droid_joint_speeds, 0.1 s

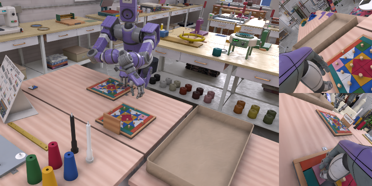R joints 86 1 -78 103 26 -89 61, 427 173 33, 0 0 -100, 88 48 0, 4, tips 15 36 125, 25 53 126, 6 56 125, -10 41 65. L joints 97 15 -14 43 -17 -100 68, 674 387 122, 0 0 -100, -18 -98 0, 23, tips 15 -27 124, 23 -66 126, 7 -66 125, -10 -40 66. Torso joints 403. Base. Camera 1781 924 777, -81 -37 -46, -45 89 7

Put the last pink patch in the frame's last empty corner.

[0.01, 0.00, 0.01, 0.01, 0.01, -0.01, 0.00, 0.94, 0.000, -0.016, 0.000, 0.000, 0.015, 0.000, 0.000, 0.021, 0.001, 0.000, 0.000, 0.000, -0.01, 0.00, 0.00, 0.01, 0.00, -0.01, 0.00, 0.76, 0.000, 0.000, 0.000, 0.000, 0.000, 0.000, 0.000, 0.000, 0.000, 0.000, 0.000, 0.000, 0.000, 0.000, 0.000, 0.00]
